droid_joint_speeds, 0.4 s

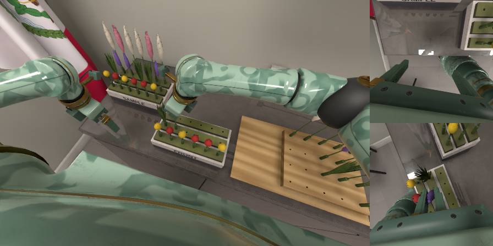R joints 83 -1 -94 92 94 -79 39, 382 150 212, 8 33 -94, 98 -20 1, 15. L joints -35 76 24 139 100 -101 59, 276 373 203, 6 -2 -100, -24 -97 0, 110. Torso joints 385. Base. Camera 113 21 641, 48 16 -86, 31 -95 0

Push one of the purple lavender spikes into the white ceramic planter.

[-0.01, 0.00, 0.00, -0.01, -0.01, 0.00, 0.00, 0.90, 0.00, 0.00, 0.00, 0.00, 0.00, 0.00, 0.00, 0.00, 0.000, 0.000, 0.000, 0.000]
